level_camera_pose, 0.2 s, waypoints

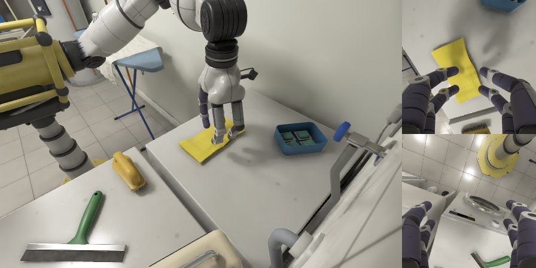R -719 432 274, 0 100 0, 48 0 88, 202, tips 30 -117 235, 29 116 235, -29 116 235, -29 -116 235. L 44 464 510, 0 100 0, 31 0 -95, 56, tips 29 41 234, 29 -41 235, -29 -41 234, -29 41 234. Camera 1396, -3 69 72, 100 4 0
R320608319500600500548500588202t500500500i500500500m500500500r500500500 L511616377500600500531500405056t500500500i500500500m500500500r500500500

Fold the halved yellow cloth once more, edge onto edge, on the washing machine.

L511616378500600500517500401057
